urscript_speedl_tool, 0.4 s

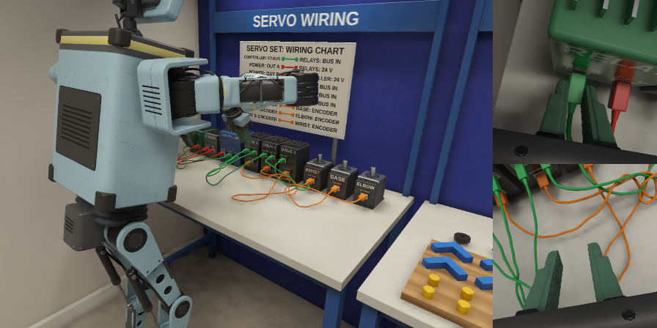R 5 349 1231, 35 89 30, 65 0 -76, 28. L -296 507 1699, 31 87 38, 78 -1 -63, 15. Base. Camera 566, 1 34 94, 100 -2 0

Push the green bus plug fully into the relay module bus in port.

speedl(in_tool([0.000, 0.000, 0.000, 0.00, 0.00, 0.00]), a=5) # right
rq_move(191) # right
speedl(in_tool([0.016, -0.001, 0.008, 0.00, 0.00, 0.02]), a=5) # left
rq_move(255) # left
set_base([0.000, 0.000, 0.000])
